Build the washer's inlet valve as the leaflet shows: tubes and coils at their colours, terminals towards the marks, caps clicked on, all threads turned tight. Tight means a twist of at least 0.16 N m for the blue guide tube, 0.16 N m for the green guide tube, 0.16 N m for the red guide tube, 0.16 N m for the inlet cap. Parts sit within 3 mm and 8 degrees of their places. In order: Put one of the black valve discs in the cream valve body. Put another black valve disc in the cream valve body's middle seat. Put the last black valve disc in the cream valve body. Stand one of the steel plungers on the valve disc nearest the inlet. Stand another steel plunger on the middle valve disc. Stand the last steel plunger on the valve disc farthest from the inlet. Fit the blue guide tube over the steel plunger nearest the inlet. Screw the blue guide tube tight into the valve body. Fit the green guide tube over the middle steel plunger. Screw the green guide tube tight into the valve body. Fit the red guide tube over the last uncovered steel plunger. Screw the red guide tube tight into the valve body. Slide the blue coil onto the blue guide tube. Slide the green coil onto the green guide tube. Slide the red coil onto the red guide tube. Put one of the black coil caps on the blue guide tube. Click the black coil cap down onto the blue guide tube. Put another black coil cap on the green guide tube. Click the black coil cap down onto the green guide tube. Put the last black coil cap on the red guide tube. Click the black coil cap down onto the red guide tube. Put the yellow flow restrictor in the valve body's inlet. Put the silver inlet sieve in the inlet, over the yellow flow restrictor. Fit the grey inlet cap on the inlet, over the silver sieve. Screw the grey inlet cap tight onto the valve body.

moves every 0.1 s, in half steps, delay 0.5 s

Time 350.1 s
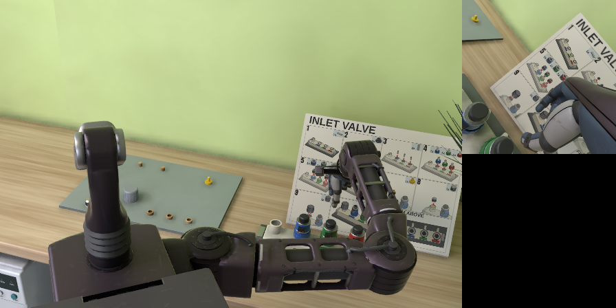C531 R565681514500600500500500600019t513518605i513562605m505536562r491534555l482533550e571653424

R409510570t500502499i500498499m500501500r501500500l501500500
R409512570t500504499i500496499m500500499r500500499
R412516570t499496501i499504501m500500502r500500501
R412518570500498500500t500501500i500499500m500500501
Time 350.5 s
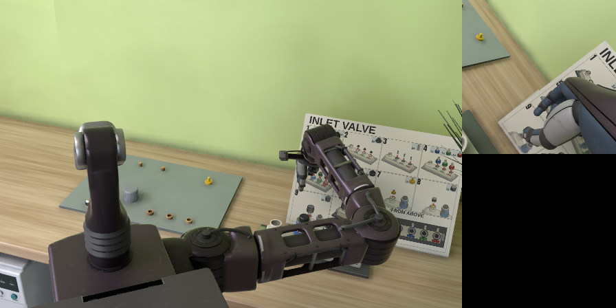C531 R547682529500600500499500600011t513522605i513555606m505536562r491534555l482533550e568652441

R412518567t500498501i500504501
R415520566i500502501e438506571
R415524566e431506568
R415528566e423508565
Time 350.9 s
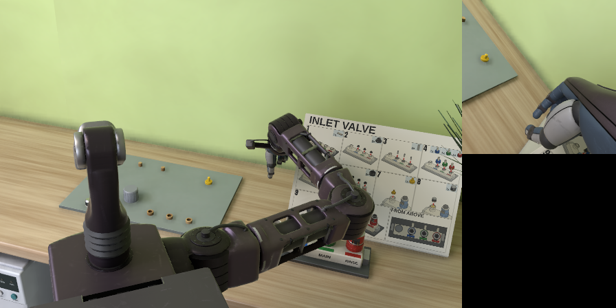C531 R529684544500600500499500600004t513527603i513550604m505536561r492534555l482533549e561653459

R417536563e420512558
R425540559503498500500
R440544548
R454546536
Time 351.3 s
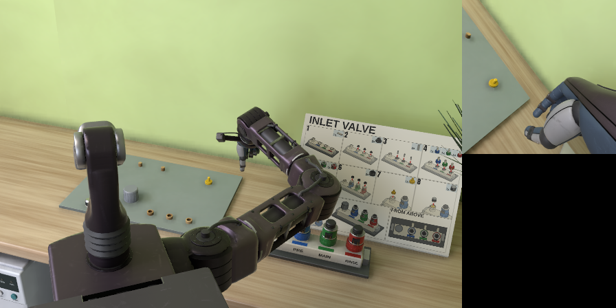C531 R511689559500600499498501600007t513525604i513553605m505537562r492534555l482533550e548655476

R473542520
R488536506
R497520500
hold
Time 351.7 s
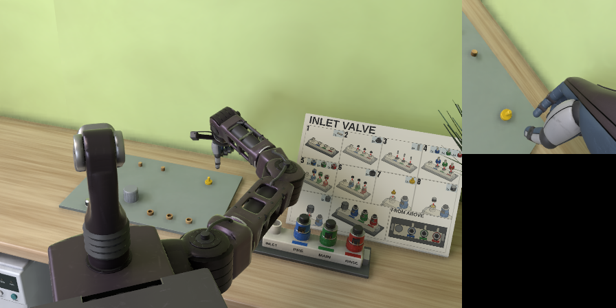C531 R495697572500600499497501600008t513525604i513554606m505537562r492534555l482533550e532657489

R500498497
hold
R500500497
R501504498
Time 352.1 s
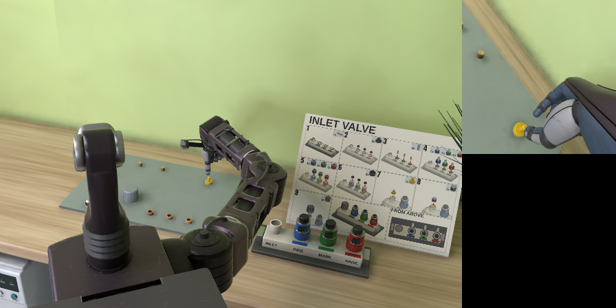C531 R490705576500600500497500600008t513525604i513554606m505537562r492534555l482533550e523661493

R504512498
R502518497
R502522497
R500520497
R500514497
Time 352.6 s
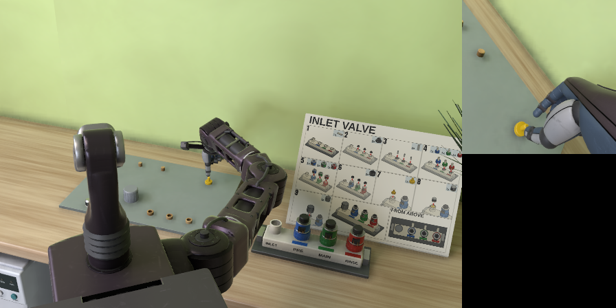C531 R490706576500600500497500600008t513525604i513554606m505537562r492534555l482533550e523662493

hold
hold
hold
hold
